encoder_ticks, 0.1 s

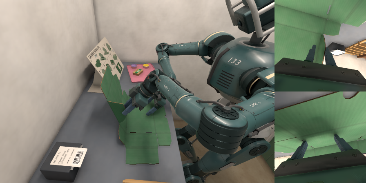R joints 77 29 -109 122 -152 84 -75, 426 -73 18, 62 0 -78, 0 100 0, 90. L joints 97 32 -101 109 54 -75 85, 546 98 160, 64 1 -77, -2 100 -1, 30. Torso joints 338. Base. Camera 505 595 615, -2 -81 -58, -100 1 2
2922,2376,809,3439,316,3002,1198,90,3154,2417,900,3284,2657,1200,3020,30,338,0,0,2048

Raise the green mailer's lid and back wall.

2918,2375,803,3428,320,2988,1188,90,3155,2420,900,3291,2657,1196,3022,30,337,0,0,2048
